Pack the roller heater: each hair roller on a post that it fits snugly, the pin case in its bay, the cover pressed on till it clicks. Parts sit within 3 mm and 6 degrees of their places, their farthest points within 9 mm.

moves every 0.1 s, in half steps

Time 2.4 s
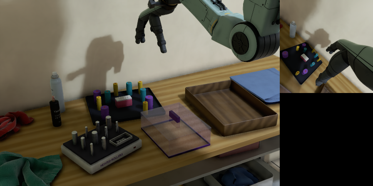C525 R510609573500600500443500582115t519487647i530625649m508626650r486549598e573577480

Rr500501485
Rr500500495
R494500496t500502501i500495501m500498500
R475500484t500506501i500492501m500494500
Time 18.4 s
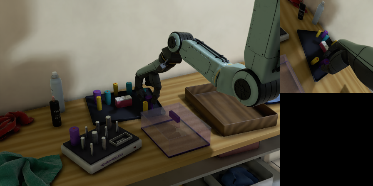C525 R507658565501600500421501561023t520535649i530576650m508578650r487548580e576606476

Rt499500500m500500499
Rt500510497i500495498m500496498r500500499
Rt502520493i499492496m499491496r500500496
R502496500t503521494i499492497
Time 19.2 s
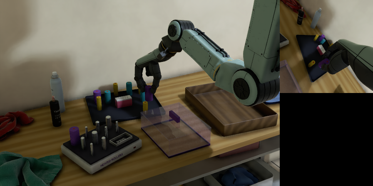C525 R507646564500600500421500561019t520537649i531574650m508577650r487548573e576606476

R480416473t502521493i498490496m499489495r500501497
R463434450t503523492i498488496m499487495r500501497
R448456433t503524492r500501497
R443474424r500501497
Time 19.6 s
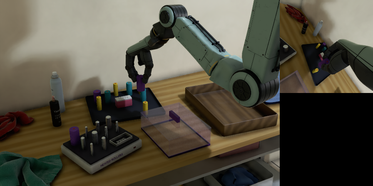C525 R498633553501600500421500561018t520537648i531573650m508577650r487549570e575606476

R441486420r500501498
R441494420
R439500420r500502499
R439502420
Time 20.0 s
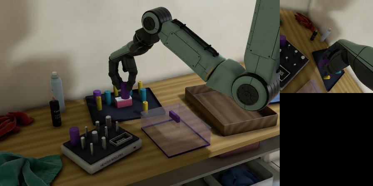C525 R487632537501600500421501561018t520537648i531573650m508577650r487551568e575606472

R441504420
R445508424
R456514441
R470518462
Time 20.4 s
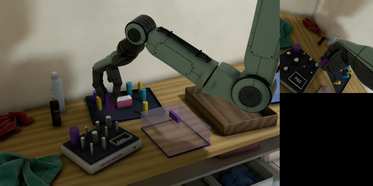C525 R474634520501600500421501561018t520537648i531573650m508577650r487552567e573606470

R487512481
Rt502521493i498490497m500489496
R500500500t501517495i498492498m500491497
hold
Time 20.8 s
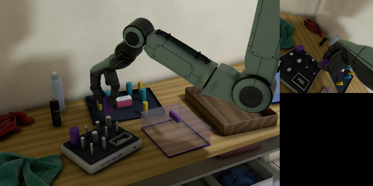C525 R473635519501600500421500561019t520537648i531574650m508577650r487552567e573606470

R500502502
R500514502m500490496
R500524504
R500526502
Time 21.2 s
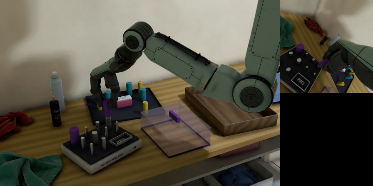C525 R473639519501600500421501561019t520537648i531574650m509577650r487552567e574606470

R500524500
R498526498
R500528498
R500522498t502519494i499490497m499489496
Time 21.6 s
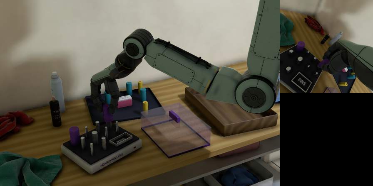C525 R473643519500600500421500561019t520537649i530574650m509577650r487552567e575607469

Rt502522493i498489496m499488495
Rt502524492i498488496m499487495
hold
Rt502519494i499491497m499491496
Rt501506498i500497499m500497499
R500502500t500499500i500501500m501500500
R500500500m500501500
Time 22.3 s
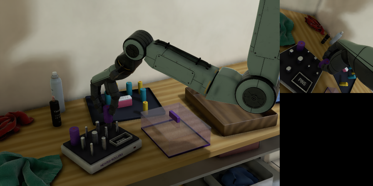C525 R473644519500600500421500561020t520536648i531574650m508577650r487552567e575607469

R500494500t500499500i499501500m500501500
R500470500i500501500m500501500
R500450500t500498500i500503500m500503500
R500462500t500497500i500503500m500504500
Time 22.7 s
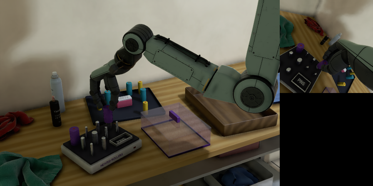C525 R473638519500600500421500561024t520534649i531576650m508579650r487552567e574606470

R500488500i500505500m500502500r500498504
Ri500503500r500499506
R500500500m500499500r500499506
Rt500503500i500497500m500498500r500498509
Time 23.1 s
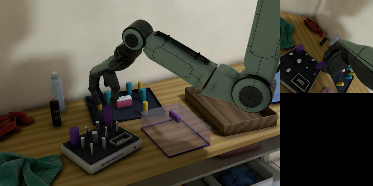C525 R473636519501600500421501561030t520532649i531580650m508581650r487551573e573606470

R498500504t500505500i500495500m500495500
R497502510i500495500m500495500
R498502508t499504500i500494500m500495500
Rt499504500i500494500m500495500
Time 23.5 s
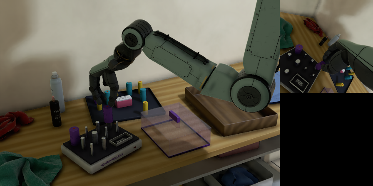C525 R472637520501600500421501561020t520536649i531575650m508576650r487548579e572606470

R500502500t500504500i500494500m500495500
Rt500504500i500494500m500495500
R500504500t500504500i500494500m500495500
Rt500504500i500494500m500495500
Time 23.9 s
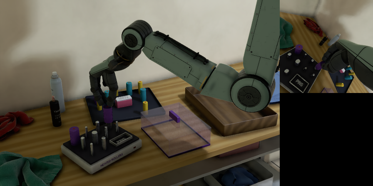C525 R472637520500600500421500561010t520541649i531568650m508571650r487548579e572606470

R500502500t500505500i500494500m500495500
R502502500t500505500m500495500
Rt500505500m500495500
R500504500t500505500
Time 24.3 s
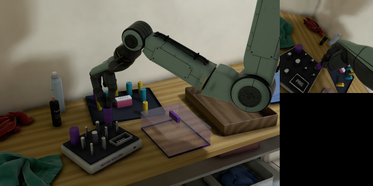C525 R472638520501600500421500561000t520547649i531562650m508564650r487548579e573606470

R500514500t500503499i499499499m500498499
R500526500t501510496i498495497m499495497r500500498
R502536498t501515494i498493496m499493496r500500496
R504542498t502516494i498489496m499492496
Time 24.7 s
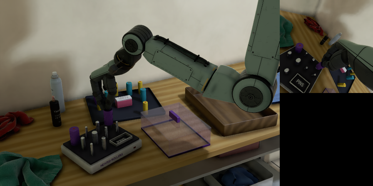C525 R472641520500600500421500561000t520551648i530562650m508561649r487548578e574606470

R504544498t501509497i499491498m500496498r500500496
R504542498t501504499i499493499m500498500r500501497
R504534498t501504499m500497499
Rt501505499i498497498
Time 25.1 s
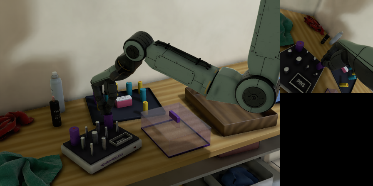C525 R472645520499600500421499561000t519552647i532560650m508561649r487549574e575606469

Rt501506498i498497498
Rt501507498i498497498m500495498
R506530498i499500499m500496498
R506510498t501500500i500504501m500502500r500500501
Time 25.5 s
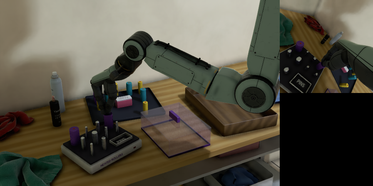C525 R472645520499600500421499561000t519552647i531559650m508561649r487549573e574607469

R504488504t500485502i501515501m500513501r500499504
R494472534500502498500t501478502i501522501m500517501r500499506
R484462567502504500500t500477501i501522499m500521501
R479474587500506500500i500515499m500514500r500500503
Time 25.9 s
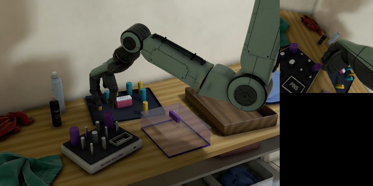C525 R471640527501600500422500562026t520533649i531579651m508578650r487548579e569606473

R476490595500508500500
R476498597500508500500
R476498595502508500500
R476500595502508502500
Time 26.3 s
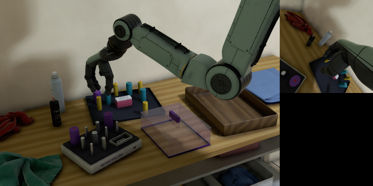C525 R466639546501600499425501566040t519526649i531585650m508586650r487548580e558603483

R476504595502508502500
R476510595502508500500
R478518591502508500500
R479532583502508500500
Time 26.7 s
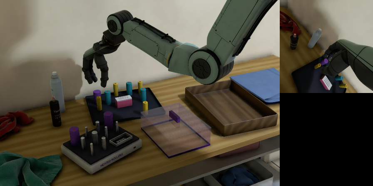C525 R460641569501600499430501571040t519526649i531585650m508586650r487548580e548597495

R482544571502508500500
R489548547
R495546520502502502500
R500528504
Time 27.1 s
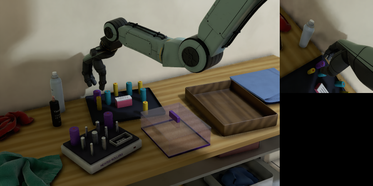C525 R457651580501600499432502574040t519526649i531585650m508586650r487548580e543592502

R500508498
hold
hold
R498516500t500503500i500497500m500498500
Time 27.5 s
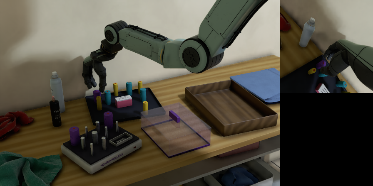C525 R457652580500600500432501574040t519526649i531585650m508586650r487548580e544592502

R498528500t500506500i500494500m500495500
R500530500i500494500
R500526500t500505500i500494500m500495500
R500516500t500504500i500494500m500495500
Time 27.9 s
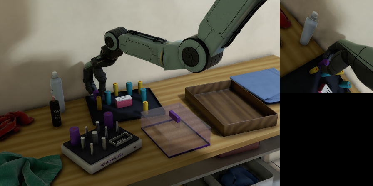C525 R457658580501600499432501574029t519532649i531579650m508581650r487548580e543592502

Rt500504500i500494500m500495500
Rt500504500i500493500m500495500
Rt500499500i500496500m500498500
Rt501509497i499495498m499496498r500500499
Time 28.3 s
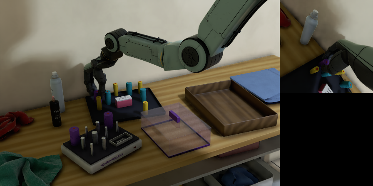C525 R457658580500600500432501574022t519533649i531573651m508576650r487548580e543592502

Rt502520494i498492496m499493496r500500496
R500496500t503524493i498491496m499491496
R500472500t502521494r500500496
R500446500i498489497m500491497r500500497
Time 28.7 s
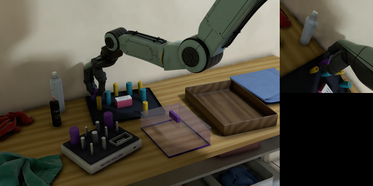C525 R457656580500600500432501574019t520537648i531573650m507576649r487548576e543592502

R500420498t502522493m500490496r500500497
R501408490t502523492i498488496m500489496r500500497
R502416460r500501497
R504436430r500501497
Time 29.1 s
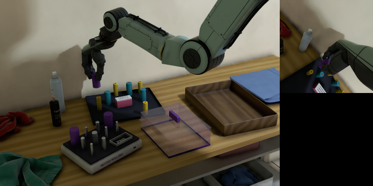C525 R457638576500600500432500574018t519537648i531573650m508576649r487549572e544593500

R508458408r500501497
R508476398
R508492394i497488496m500488495r500501498
R508498394
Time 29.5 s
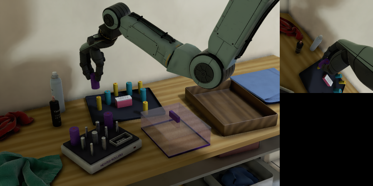C525 R459631555500600500433500574018t519537648i531573650m508576650r487550569e550599488

R507500392
R507502392r500501499
R508502394
R508502394
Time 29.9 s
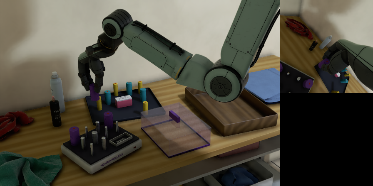C525 R461631532500600500433500574018t519537648i531573650m508576650r487551568e558603478

R506502394
R509504392
R508506394
R508508400
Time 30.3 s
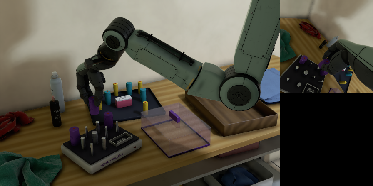C525 R463632509500600500433500574018t519537648i531573650m508576650r487551567e565605470

R505516422
R503520446
R502514474
hold
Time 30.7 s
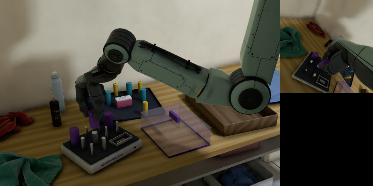C525 R464635496500600500433500574018t519537648i531573650m508576650r487551567e569606468

R500500500
hold
R500502500
R498514500
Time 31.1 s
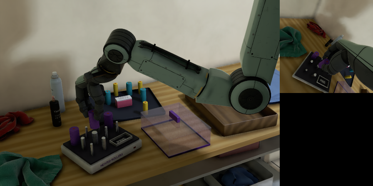C525 R464635496500600500432501574018t519537648i531573650m508576650r487551567e568606468

R496526498
R496528498
R500526500
R502526500
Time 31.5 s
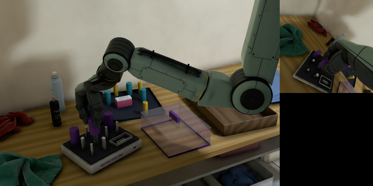C525 R464641496501600500432501574018t519537648i531573650m508576649r487551567e570606467

R502528498
R502520498
R502510498
hold
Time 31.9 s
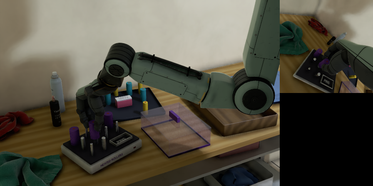C525 R464644496500600500432500574018t519537648i531573650m508576649r487551567e571606467

hold
Rt502517495i499490497m500491497
R500500500t501506499i500497499m500497499
R500498500t500499500i500501500m500501500
R500492500
R500470500i499501500m500501500
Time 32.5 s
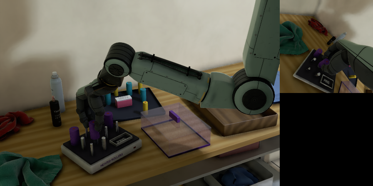C525 R464644496501600500432501574022t519535648i531575650m508577650r487551567e571606467

R498450500t500500499
R500462500t500498500i500503500m500502500
Ri500505500r500499504
R500500500i500505500r500499506
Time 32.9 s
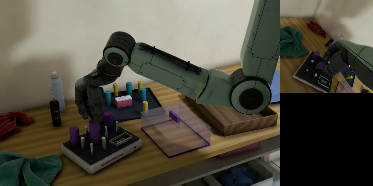C525 R464637496500600500432500574026t519533648i531577650m508579650r487551568e569606467

Rr500499506
Rt501501501i500497500m500498500r500498509
R500502506t501504501i500494500m500495500
R499502510t500505500m500495500
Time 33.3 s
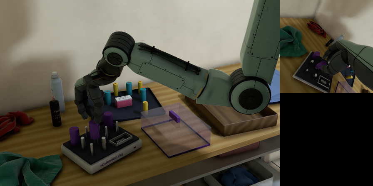C525 R464637496500600500432501574027t519533649i531578650m508579650r487549577e569606468

R500502508t500506500i500494500m500495500
R500502502t500506500i500494500m500495500
R500502500i500494500m500495500
R500502500t500505500i500494500m500495500
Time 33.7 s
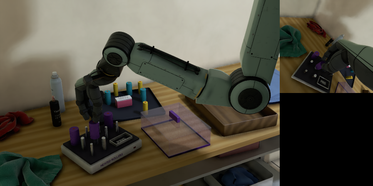C525 R464637497501600500432501574013t520540649i531571650m508573650r487548580e568606468

Rt500505500i500494500m500495500
R500502500t500506500i500494500m500495500
R500502500t500506500m500495500
R500502500t500506500m500495500
